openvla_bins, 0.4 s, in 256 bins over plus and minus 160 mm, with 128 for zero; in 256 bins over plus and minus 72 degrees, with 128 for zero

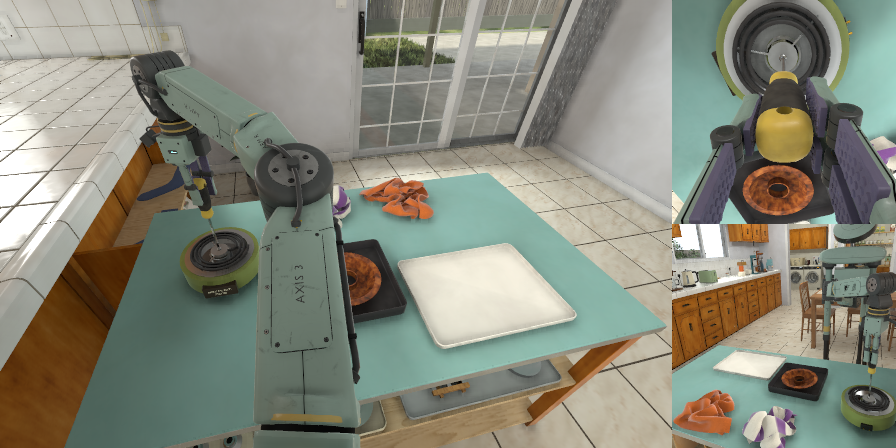R -305 -71 687, 0 77 64, 12 -64 76, 31. Base. Head -22 40. Camera 642, 0 -77 -64

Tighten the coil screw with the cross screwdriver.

127 127 129 128 62 72 2 128 128 128 128 128
